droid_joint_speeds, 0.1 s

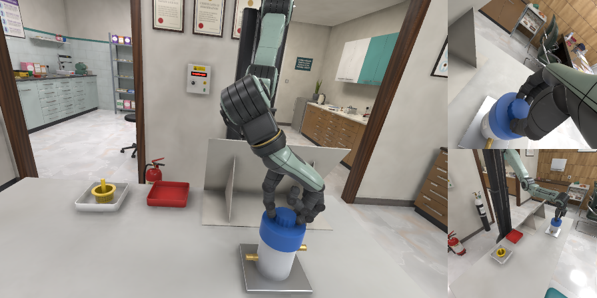R joints 16 43 50 37 -98 -97, 695 -58 169, 0 0 -100, 10 99 0, 39, tips 19 27 149, 31 85 150, 8 85 150, -14 52 67. Torso joints 837. Base. Camera 1063 -243 445, -93 9 -35, 5 99 10

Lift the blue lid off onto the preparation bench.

[0.00, 0.00, 0.06, 0.01, -0.03, 0.06, 0.79, -0.005, -0.040, 0.015, 0.000, 0.020, 0.005, 0.000, 0.020, 0.005, 0.000, 0.000, 0.000, 0.000, 0.000, 0.000, 0.00]
